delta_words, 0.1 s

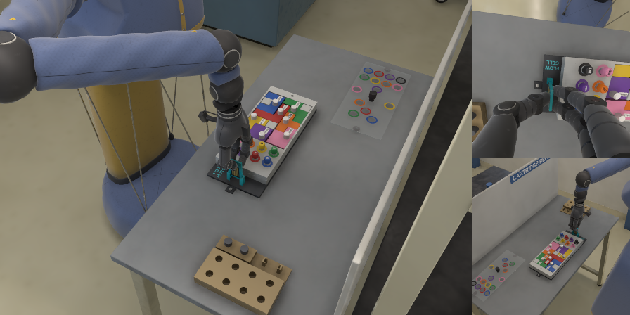R 4 978 884, 8 100 4, 46 -7 89, 0, tips 0 -12 176, 15 11 178, -15 10 178. Base. Camera 1916, 1 74 68, 100 -1 0

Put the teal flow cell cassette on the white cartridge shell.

R right 3 down 7 near 1 tipaway 1 tipleft 2t500513494i500490496m500490496 B500500500
